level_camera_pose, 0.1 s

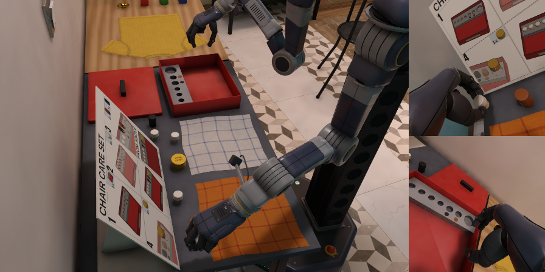R 10 706 1258, -10 99 -2, -97 -10 -20, 45, tips 15 17 124, 24 76 125, 6 77 125, -10 40 66, -21 39 59. L 14 784 469, -21 97 -9, 89 23 40, 20, tips 15 -28 124, 24 -63 126, 7 -63 125, -10 -40 65, -21 -39 58. Base. Camera 1633, 2 69 73, 100 -3 0
R503677565490599498403490480045t500500500i500500500m500500500r500500500l500500500 L504696367479597491589523540020t500500500i500500500m500500500r500500500l500500500 B500500500

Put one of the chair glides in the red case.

R503677565490599498403489480045 L503688374479597491589523540005t501489497i499507498m499505498r500500497l501500497
